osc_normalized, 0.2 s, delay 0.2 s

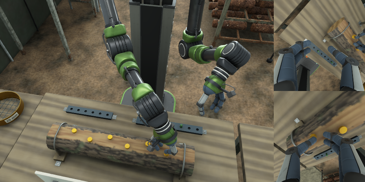R 640 174 155, 2 2 -100, -48 -87 -3, 17, tips 0 -16 143, 12 18 147, -12 18 147. L 476 328 235, 34 4 -94, 61 -77 19, 46, tips 0 32 145, 12 -31 147, -12 -31 147. Base. Camera 993 159 945, -61 -15 -78, -21 98 -2

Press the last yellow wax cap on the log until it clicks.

[0.000, 0.000, 0.000, 0.000, 0.000, 0.000, 0.61, 0.000, -0.011, 0.009, 0.000, 0.000, 0.000, 0.000, 0.000, 0.000, 0.000, 0.000, 0.000, 0.000, 0.000, 0.000, 0.27, 0.000, 0.000, 0.000, 0.000, 0.000, 0.000, 0.000, 0.000, 0.000, 0.000, 0.000, 0.000]
